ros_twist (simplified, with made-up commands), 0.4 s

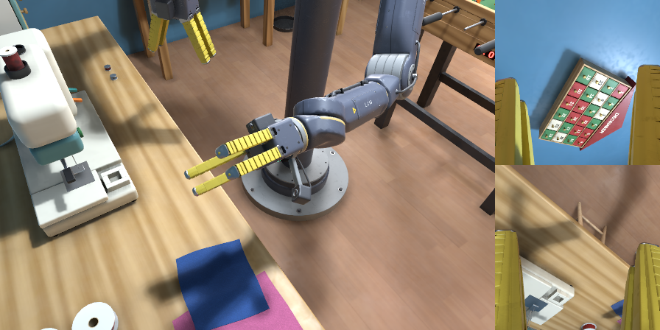R 582 0 971, 0 0 -100, -32 95 0, 110. L 846 362 1045, 97 -18 13, 1 60 80, 110. Camera 1055 633 1445, -49 -45 -75, -67 74 0

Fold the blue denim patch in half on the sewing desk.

right_twist: {linear: {x: 0.000, y: 0.000, z: 0.000}, angular: {x: 0.00, y: 0.00, z: 0.00}}
right_gripper: {position: 0.110}
left_twist: {linear: {x: -0.007, y: 0.002, z: -0.176}, angular: {x: 1.13, y: 0.51, z: -0.37}}
left_gripper: {position: 0.110}
